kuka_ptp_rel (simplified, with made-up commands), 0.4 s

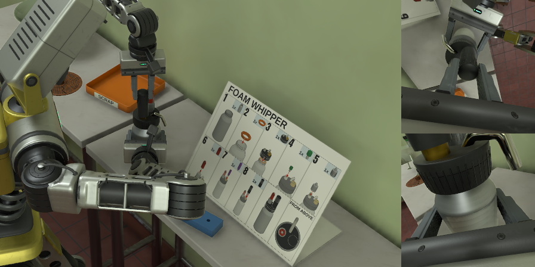R joints 95 28 -124 125 133 30 130, 354 98 108, 27 94 -19, 96 -28 0, 79. L joints 143 27 -113 108 136 -83 150, 340 80 260, 0 0 -100, -99 15 0, 28. Torso joints 425. Base. Camera -15 -1306 1262, 28 74 -62, 95 -31 5

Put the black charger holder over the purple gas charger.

R: GRIP(70.0)
L: PTP_REL {A1 -5.02, A2 1.52, A3 5.20, A4 0.92, A5 -4.30, A6 -2.35, A7 -19.61}
L: GRIP(20.5)
